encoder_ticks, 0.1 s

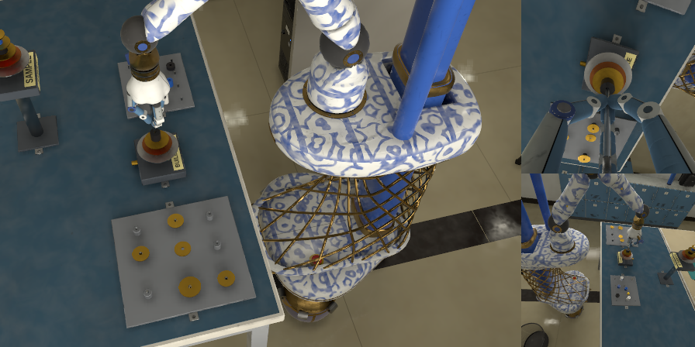R joints -3 24 -2 104 1 51 -165, 509 15 963, 1 0 -100, -97 24 -1, 1, tips 0 -9 146, 6 4 146, -7 4 146. Torso joints 532. Base. Camera 525 939 2028, -17 -55 -82, -97 25 3
2012,2320,2029,3234,2059,2632,168,1,0,-9,146,6,4,146,-7,4,146,532,0,0,2048

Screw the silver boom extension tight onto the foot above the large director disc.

1958,2324,1964,3233,2091,2631,332,0,0,2,140,-6,-5,138,5,-4,138,532,0,0,2048
